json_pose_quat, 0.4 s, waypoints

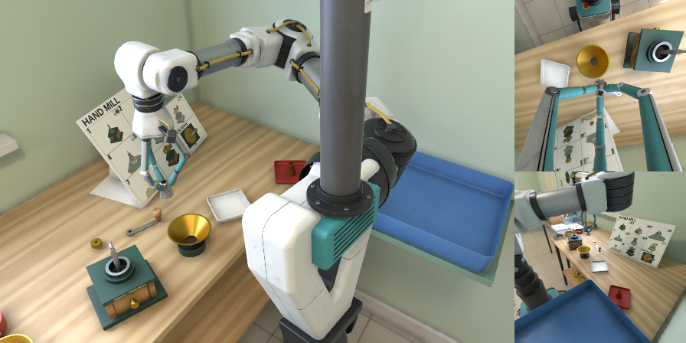R 472 -5 202, 0 -1 -100, 61 79 -1, 15, tips 0 -14 198, 12 7 198, -13 7 198. Base. Camera -174 364 788, 54 -58 -61, -73 -68 0
{"arm": {"position": [0.472, -0.005, 0.202], "rotation": [0.002, 0.325, 0.946, -0.003], "gripper": 0.015, "thumb": [0.000, -0.014, 0.198], "index": [0.012, 0.007, 0.198], "middle": [-0.013, 0.007, 0.198]}, "base": [0.000, 0.000, 0.000]}

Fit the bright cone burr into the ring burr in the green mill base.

{"arm": {"position": [0.425, 0.156, 0.237], "rotation": [0.001, 0.296, 0.955, -0.002], "gripper": 0.001, "thumb": [0.000, -0.001, 0.193], "index": [-0.008, -0.002, 0.190], "middle": [0.007, -0.002, 0.190]}}
